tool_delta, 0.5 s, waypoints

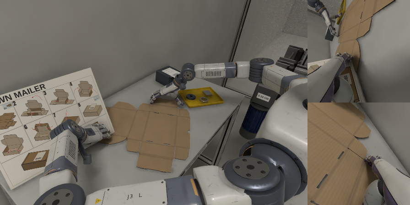R 116 669 933, 12 99 -2, -98 12 18, 96, tips 15 -36 106, 21 131 106, 5 131 108, -13 131 105, -30 124 84. L -214 665 611, -29 91 29, -71 0 -70, 96, tips 15 36 106, 21 -130 107, 4 -131 108, -12 -131 105, -31 -125 84. Base. Camera 675, 4 57 82, 100 -7 0

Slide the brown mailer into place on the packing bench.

R510486509504501503500t500500500i501498501m500489506r500500500l500500499 L499499501499500500500t500501500i500500500m499500500r497502501l500500500 B500500500
